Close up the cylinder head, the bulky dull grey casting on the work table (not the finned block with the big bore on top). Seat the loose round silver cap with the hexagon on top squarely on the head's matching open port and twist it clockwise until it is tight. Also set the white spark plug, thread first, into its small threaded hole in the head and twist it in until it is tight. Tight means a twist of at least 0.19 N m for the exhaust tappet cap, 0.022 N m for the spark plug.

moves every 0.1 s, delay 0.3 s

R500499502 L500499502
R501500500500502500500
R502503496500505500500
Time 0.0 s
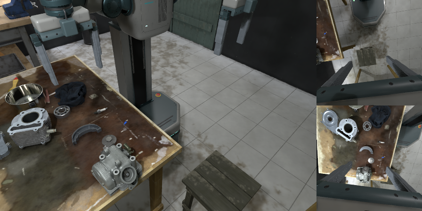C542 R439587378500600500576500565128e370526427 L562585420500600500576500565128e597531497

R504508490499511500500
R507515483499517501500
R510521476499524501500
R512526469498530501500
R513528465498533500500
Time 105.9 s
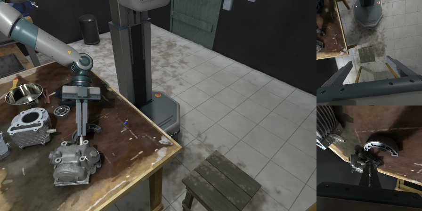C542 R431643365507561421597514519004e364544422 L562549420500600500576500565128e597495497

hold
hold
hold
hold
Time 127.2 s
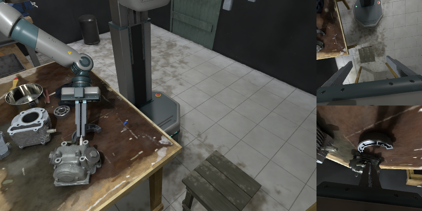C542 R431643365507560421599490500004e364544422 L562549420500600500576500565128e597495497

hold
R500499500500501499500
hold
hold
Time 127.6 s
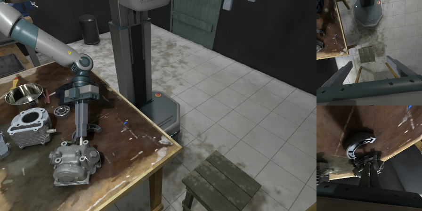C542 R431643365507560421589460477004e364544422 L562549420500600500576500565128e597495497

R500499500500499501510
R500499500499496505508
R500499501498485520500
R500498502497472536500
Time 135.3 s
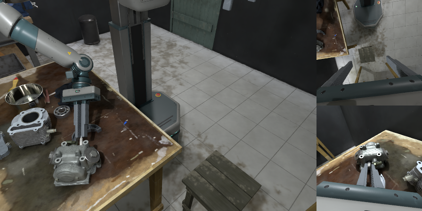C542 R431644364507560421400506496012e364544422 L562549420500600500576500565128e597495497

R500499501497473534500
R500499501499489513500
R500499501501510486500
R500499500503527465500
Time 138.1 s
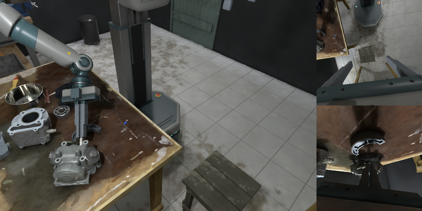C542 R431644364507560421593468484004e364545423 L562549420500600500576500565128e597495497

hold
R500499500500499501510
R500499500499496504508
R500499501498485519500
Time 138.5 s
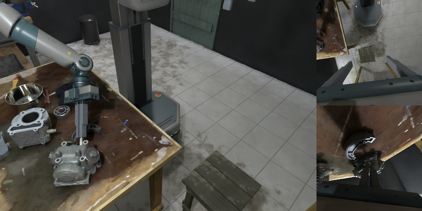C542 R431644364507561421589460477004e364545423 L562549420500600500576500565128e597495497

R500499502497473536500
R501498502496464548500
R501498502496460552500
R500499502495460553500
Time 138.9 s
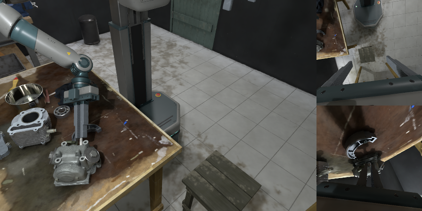C542 R431644364507560421595471487012e364545423 L562549420500600500576500565128e597495497

R500499501495460553500
R500499501495460553500
R500498501496460553500
R500499502496460553500
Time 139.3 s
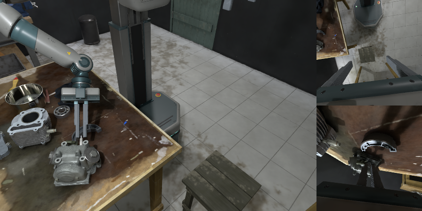C542 R431644364507561421589532533012e364545422 L562549420500600500576500565128e597495497

R500498501496459553500
R500498501495459553500
R500498501495459553500
R500499502495460553500
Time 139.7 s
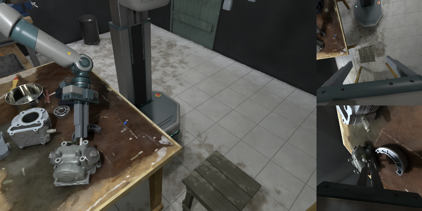C542 R431644364507561421528575560012e364545422 L562549420500600500576500565128e597495497

R500499501495460553500
R500499501495460553500
R500499501496460553500
R500499501496460553500
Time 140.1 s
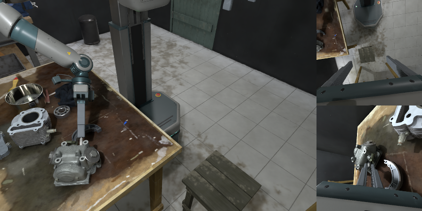C542 R431644364507561421450571550012e364545422 L562549420500600500576500565128e597495497

R500498501496459553500
R500498501495459553500
R500498502495459553500
R500499502495460553500
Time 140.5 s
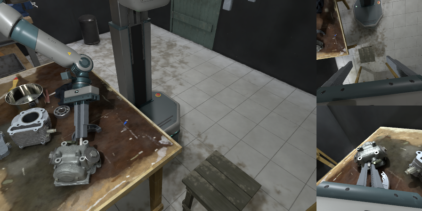C542 R431644364507561421406530515012e364545422 L562549420500600500576500565128e597495497

R500498501496462550488
R500499501497474534500
R500499501499490513500
R500499501501510486500
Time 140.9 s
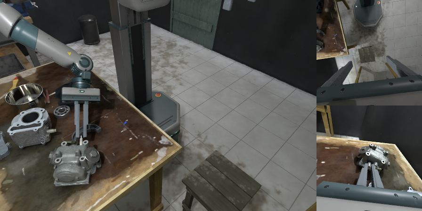C542 R431644364507560421417460462011e364545422 L562549420500600500576500565128e597495497

R500499501503526465500
R500499501504536452500
R500499501504540448500
R500499501504540447500
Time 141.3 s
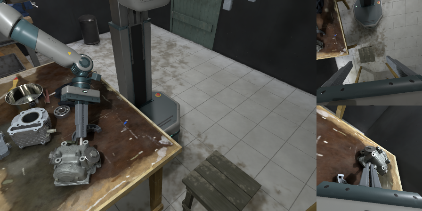C542 R431644364507560421425451456004e364544422 L562549420500600500576500565128e597495497

R500499501504540447500
R500499501505540447500
R500499501505541447500
R500499501505541447500
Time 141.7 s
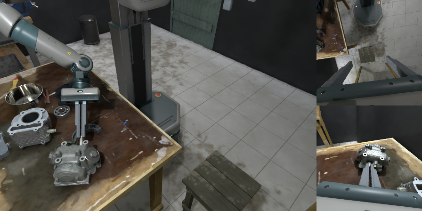C542 R431644364507560420400502493004e364545422 L562549420500600500576500565128e597495497

R500499501504540447500
R500499501504540447500
R500499501504540447500
R500499501505540447500
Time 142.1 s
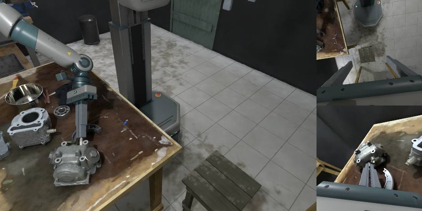C542 R431644364507560421437564543004e364545422 L562549420500600500576500565128e597495497

R500499501505540447500
R500499501505540447500
R500499501505540447500
R500499500505541447500
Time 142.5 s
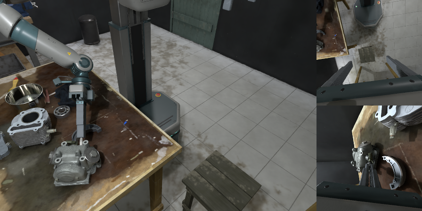C542 R431644364507560420513579561004e364545423 L562549420500600500576500565128e597495497

R500499500505541447500
R500499500505541447500e502500498
R500499500504540447500
R500499500504540447500
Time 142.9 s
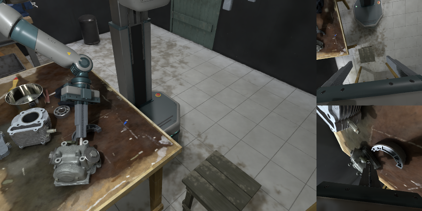C542 R431644364507560421581543540004e364545423 L562549420500600500576500565128e597495497

R500499500504538450500
R500499500503527465500
hold
hold
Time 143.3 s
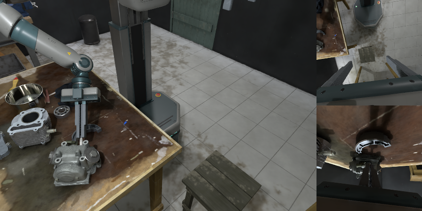C542 R431644364507561421598481494004e364545422 L562549420500600500576500565128e597495497

hold
hold
R500498501499499501510
R500498502499496505508
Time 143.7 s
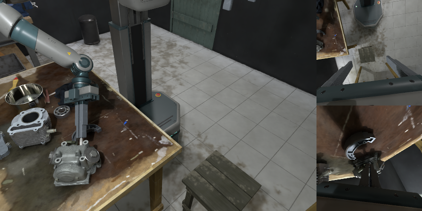C542 R431644364507561421589460477004e364545422 L562549420500600500576500565128e597495497

R500498502498485520500
R500498502497473536500
R500498501496464548500
R500498501496461552500
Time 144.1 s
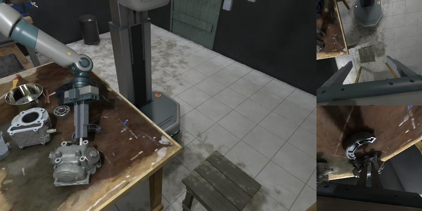C542 R431644364507560421593466483012e364545422 L562549419500600500576500565128e597495497

R500499501496460553500
R500499501496459553500
R500498501495459553500
R500498502495459553500
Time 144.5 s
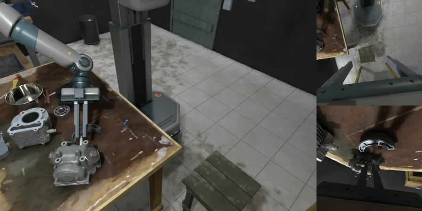C542 R431644364507561421593525527012e364545422 L562549420500600500576500565128e597495497

R500499502495460553500
R500499501495460553500
R500499501495460553500
R500498501496460553500
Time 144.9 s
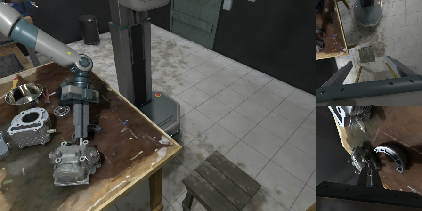C542 R431644364507561421546568556012e364544422 L562549420500600500576500565128e597495497

R500498502496460553500
R500498501496460553500
R500499501495459553500
R500499501495459553500
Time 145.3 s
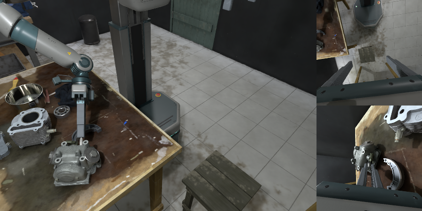C542 R431644364507561421459574553012e364544422 L562549420500600500576500565128e597495497

R500499502495460553500
R500498501495460553500
R501498501496460553500
R500498501496460553500
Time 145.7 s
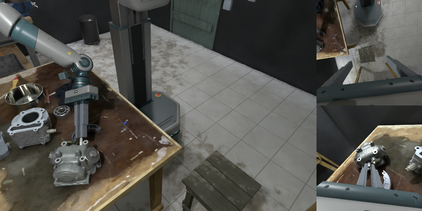C542 R431644364507560421406530514012e364544422 L562549420500600500576500565128e597495497

R500499502496460553500
R500499502496462550488
R500499501497473534500
R500498501499489513500
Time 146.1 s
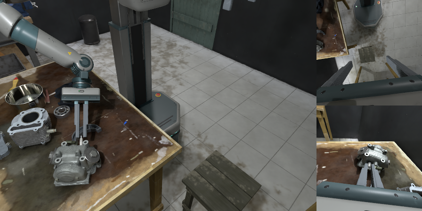C542 R431644364506561421412467467012e364544422 L562549420500600500576500565128e597495497

R500498501501510486500
R500499501503527465500
R500499501504537452500
R500499501504540448500
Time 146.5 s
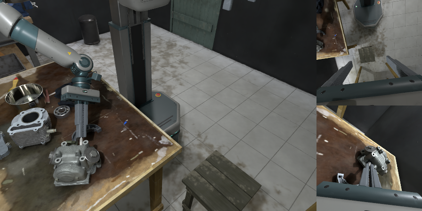C542 R431644364507561421430447453004e364544422 L562549420500600500576500565128e597495497

R500499500504540447500
R500499500504540447500
R500499500504540447500
R500499500504541448500
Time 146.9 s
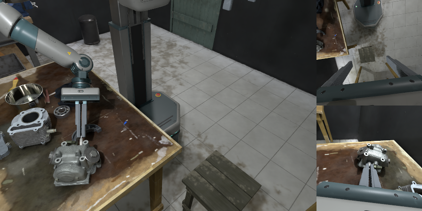C542 R431644364507561421400502493004e364544422 L562549420500600500576500565128e597495497

R500499500504541447500
R500499500504541447500
R500499500504540447500
R500499500504540447500
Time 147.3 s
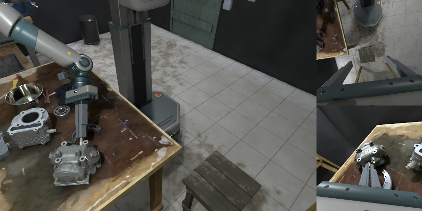C542 R431644364507560421429559539004e364545422 L562549420500600500576500565128e597495497

R500499500505540447500
R500499500505540447500
R500499500505540447500
R500499500504541447500
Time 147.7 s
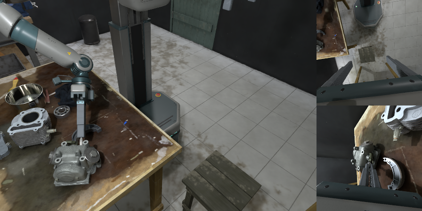C542 R431644364507560421503580561004e364545422 L562549420500600500576500565128e597495497

R500499500504541447500
R500499500504541447500
R500499500505540447500
R500499500505540447500
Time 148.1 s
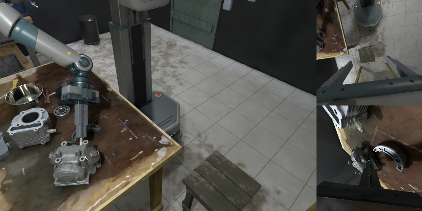C542 R431644364507560420574550545004e364545422 L562549420500600500576500565128e597495497

R500499500505540447500
R500499500504538450500
R500499500502527465500
hold
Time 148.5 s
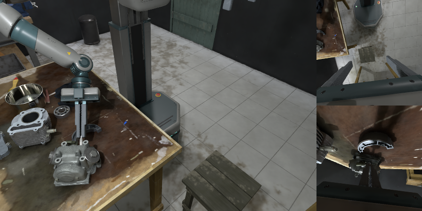C542 R431644364507561421599489501004e364545423 L562549420500600500576500565128e597495497

R500499500500504495500
hold
hold
R500499501500499501510
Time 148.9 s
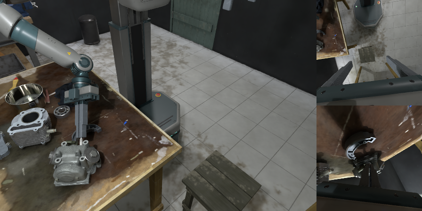C542 R431644364507560421589460477004e364545423 L562549420500600500576500565128e597495497

R500499501500496505508
R501499501498485520500
R501499501497473536500
R500499502496464548500
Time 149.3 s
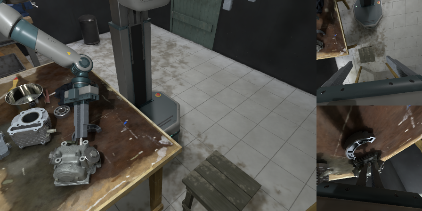C542 R431644364507561421590461478012e364545423 L562549420500600500576500565128e597495497

R500498501496461552500
R500498501495460553500
R500499501495459553500
R500499502496459553500
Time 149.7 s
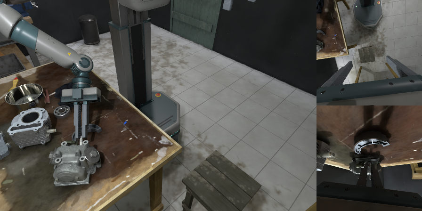C542 R431644364507561421600501509012e364546423 L562549420500600500576500565128e597495497

R500498501496460553500
R500498502496460553500
R500499501495460553500
R500499501495460553500
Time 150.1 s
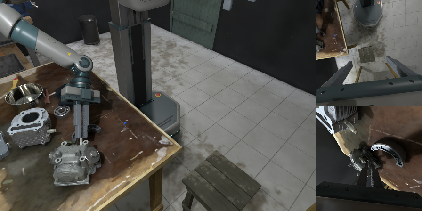C542 R431644364507561421555564554012e364545422 L562549420500600500576500565128e597495497

R500499501495460553500
R500498502496460553500
R500498501496459553500
R500498501496459553500
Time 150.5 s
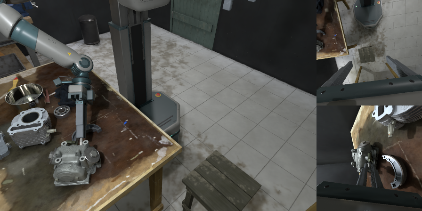C542 R431644364507560421478579558012e364545422 L562549420500600500576500565128e597495497

R500499501496459553500
R500499501495460553500
R500498501495460552500
R500499502495460552500
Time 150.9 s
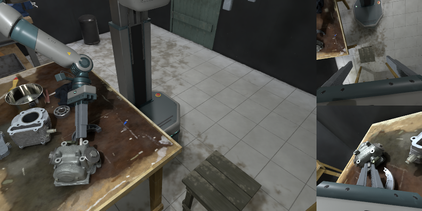C542 R431644364507561421414544526012e364545422 L562549420500600500576500565128e597495497

R500498502496460553500
R500499501496459553500
R500498501496462550488
R500499501497474534500
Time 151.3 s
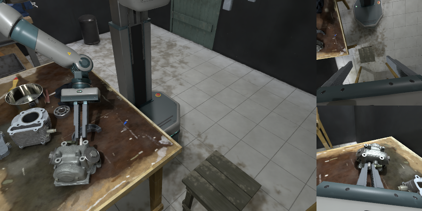C542 R431644364507560421404482478012e364545422 L562549420500600500576500565128e597495497

R500499502499490514500
R500498501501510486500
R500499501503526465500
R500499501503536452500
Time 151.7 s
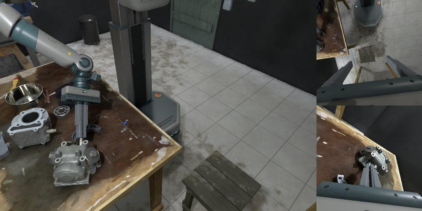C542 R431644364507561421434443451004e364545422 L562549420500600500576500565128e597495497

R500499501504540448500
R501499501504540447500
R501499501504540447500
R501499501504540447500
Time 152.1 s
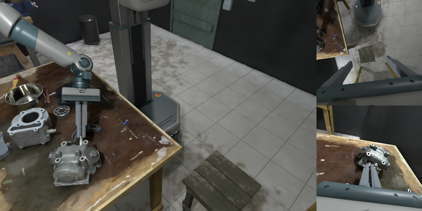C542 R431644364507560421406478475004e364544422 L562549420500600500576500565128e597495497

R501499501505540447500
R501499501505540447500
R501499501505540447500
R501499501504541447500
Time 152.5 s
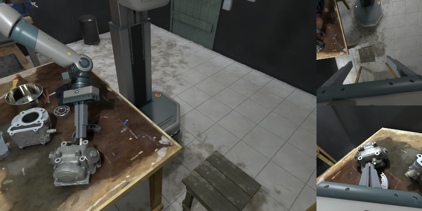C542 R431644364507560421417547528004e364545422 L562549420500600500576500565128e597495497

R501499501504541447500
R501499501504540447500
R501498501504540447500
R501498501504540447500
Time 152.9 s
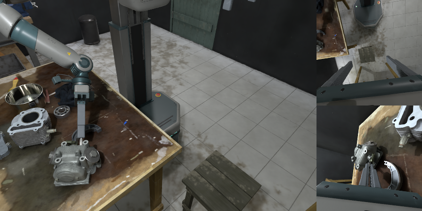C542 R431644364507560421482579559004e364545422 L562549420500600500576500565128e597495497

R501498501504540447500
R501498501504540447500
R500498501504540447500e501498498
R500498501504540446500
